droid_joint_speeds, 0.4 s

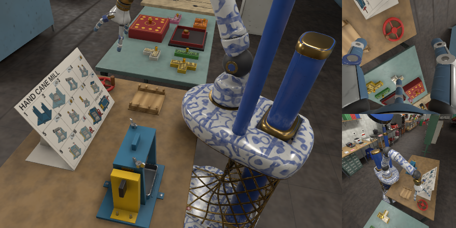R joints 0 24 12 92 -7 44 43, 614 90 285, 34 6 -94, 83 -49 27, 142, tips 0 -82 146, 71 41 147, -71 41 146. Torso joints 574. Base. Camera -218 883 807, 40 -65 -65, -81 -58 8

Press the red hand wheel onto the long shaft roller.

[-0.16, 1.06, 0.00, -1.23, -0.11, 0.84, 0.15, 0.00, 0.000, 0.000, 0.000, 0.000, 0.000, 0.000, 0.000, 0.000, 0.000, -0.001, 0.000, 0.000, 0.000]
